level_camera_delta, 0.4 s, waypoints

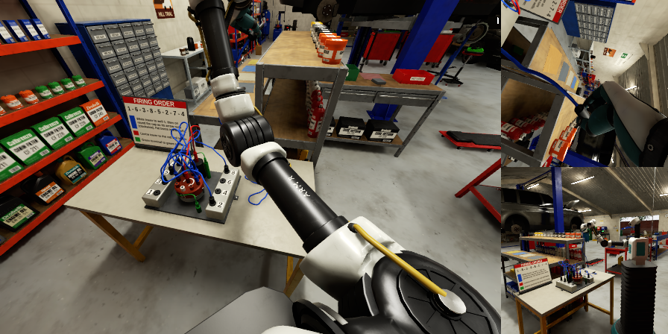R 11 54 653, 61 50 62, -72 0 70, 6, tips 15 32 124, 15 63 125, 6 45 63, -10 43 56, -22 42 51. Base. Head -30 42. Camera 725, 0 67 74, 100 0 0

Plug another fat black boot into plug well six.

R500500500500500500494t505539479i510456473m500500500r500499500l500500500 B500500500
